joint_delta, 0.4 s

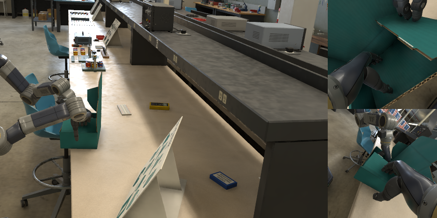R joints 68 52 -61 85 99 -91 -68, 454 -257 978, 7 28 -96, 23 93 28, 80, tips 15 0 124, 21 94 125, 4 97 125, -13 99 122, -28 99 105. L joints -1 42 -54 85 14 -81 36, 496 -76 899, -4 2 -100, -93 36 4, 94, tips 15 8 124, 21 -101 126, 4 -101 125, -12 -101 121, -28 -99 105. Torso joints 607. Base. Camera 279 -1758 1623, 33 88 -33, 94 -33 7

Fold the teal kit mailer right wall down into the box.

R483491501503496514511482t500510500i500490500m500490500r500492500l500496501 L493504505472525495491501t500501500m500498502r500500500 T499 B500500500
